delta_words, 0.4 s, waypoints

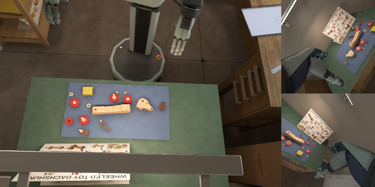R -242 593 502, 0 100 0, -24 0 -97, 81, tips 13 -10 103, 18 89 104, 3 89 105, -11 90 102. L 180 671 445, 0 100 0, 24 0 97, 81, tips 13 10 103, 18 -89 104, 3 -89 105, -11 -90 102. Base. Camera 1065, 6 95 32, 100 -6 0

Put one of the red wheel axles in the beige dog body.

R right 1 near 1 tipaway 0 L right 1 near 1 tipaway 0 B585430583
